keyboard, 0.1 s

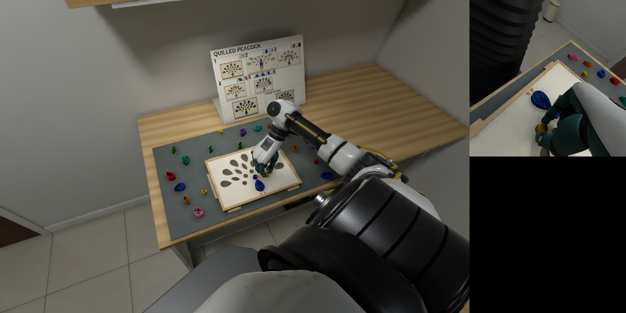R 119 662 428, 10 99 -14, -81 0 -59, 5, tips 15 32 125, 16 58 126, 7 44 69, -10 41 61, -21 40 55. Base. Head -40 52. Camera 700, 1 80 60, 100 -1 0

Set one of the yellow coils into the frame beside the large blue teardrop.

> f2 x5
